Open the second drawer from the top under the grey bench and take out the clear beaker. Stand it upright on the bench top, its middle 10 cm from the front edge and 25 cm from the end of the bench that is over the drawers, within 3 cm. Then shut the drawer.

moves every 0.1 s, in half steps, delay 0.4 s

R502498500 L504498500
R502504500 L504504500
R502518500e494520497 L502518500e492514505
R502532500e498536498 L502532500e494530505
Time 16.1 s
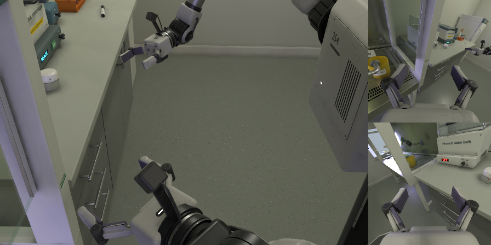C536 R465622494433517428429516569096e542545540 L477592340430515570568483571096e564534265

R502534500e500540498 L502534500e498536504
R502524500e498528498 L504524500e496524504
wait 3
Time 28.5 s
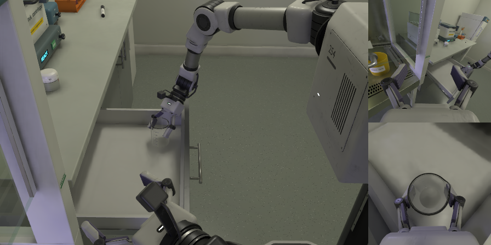C536 R480709524451568445426500567070e526599530 L477599340430515570568483571096e564541265

R502392500
R502398500
R502432500
hold
hold
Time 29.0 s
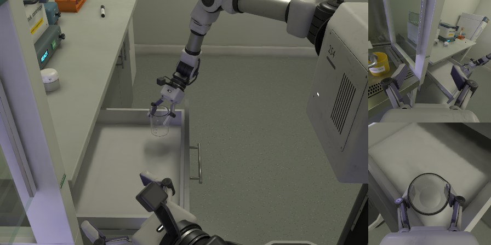C536 R480692524451568446426500567070e530584536 L477599340430515570568483571096e564542265

hold
hold
R500454482500504500500
R497412464500506500500
R496388456500508500500
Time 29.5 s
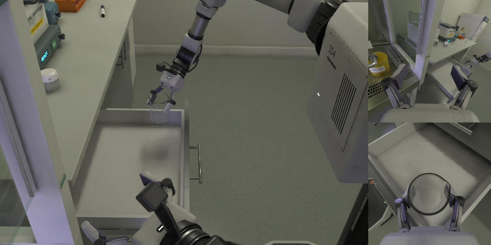C536 R480681524451568445426500567070e538572542 L477599340430515570568483571096e564541265

R496390456498508502500
R494390456498508502500
R492394457498508500500
R483396453498508500500 L502498500
R473402450498508500500
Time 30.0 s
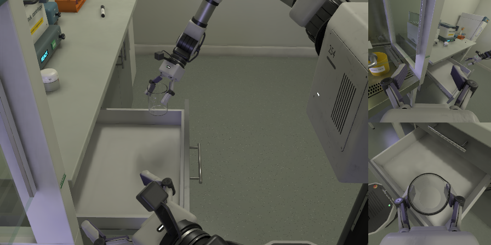C536 R479664517449569448429500570070e547562546 L477599340430515570568483571096e564542265

R456414444500508500500
R440428442500510500500
R422450439500510502500
R412470442498510502500
R404486447498510502500
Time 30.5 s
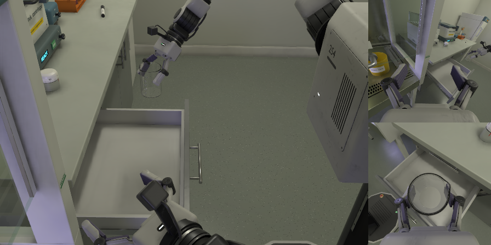C536 R474638505445568452435500576070e558546547 L477599340430515570568483571096e564541265

R403496451498510502500
R401502451500508504500
R401504451500508504500
R399504450500508502500
R399504450498508502500
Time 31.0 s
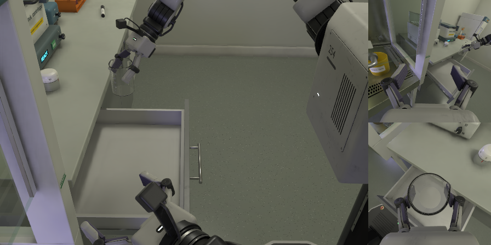C536 R452630490442569457442501581070e536531520 L477599340430515570568483571096e564541265

R399506450498510502500
R403510453498510502500
R418524466
R438536480500504504500
R467542495
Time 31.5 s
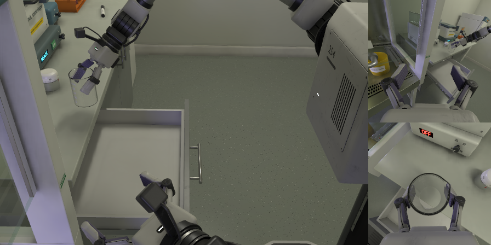C536 R426631477439569461447501585070e517537495 L477599340430515570568483571096e564542264

R488538501
R500524504
hold
R504502504
hold
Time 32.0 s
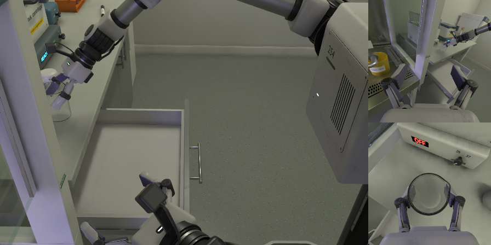C536 R409639470437568464451500587070e507553483 L476599340430515570568483571096e564542264

hold
R502500504500500500522
R509496505
R538478522
R572460539
R597456543502498502500
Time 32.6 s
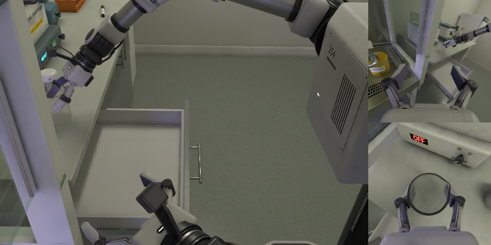C536 R409641470436568464451500587070e507555483 L477599340430515570568483571096e564542264

R604466536506494503500
R609486522515486507500
R609506509523482510460
R609524501525480512460
R606534498525480510460
